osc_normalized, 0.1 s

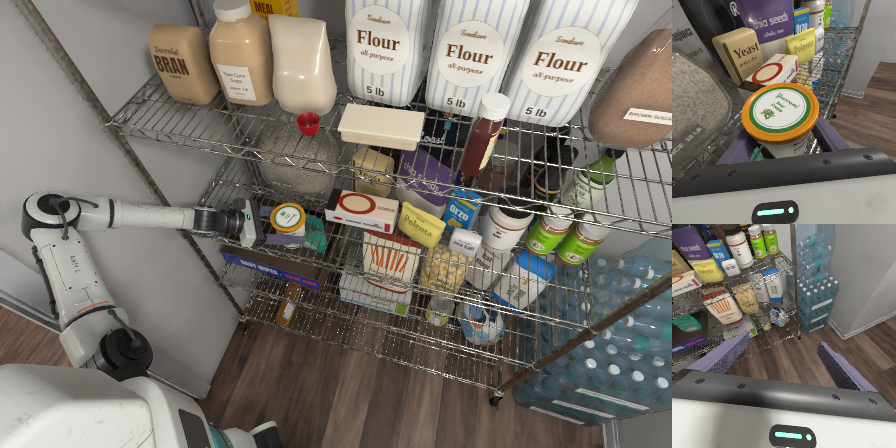R 437 -284 1048, 66 36 -66, 26 -93 -24, 128. L 474 504 934, 84 -18 -52, -20 -98 0, 82. Camera 330 -94 1782, 24 53 -81, 88 -47 -5

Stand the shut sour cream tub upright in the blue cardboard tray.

[0.000, 0.000, 0.000, 0.000, 0.000, 0.000, -1.00, 0.001, 0.000, 0.005, 0.000, 0.000, 0.000, -0.21]
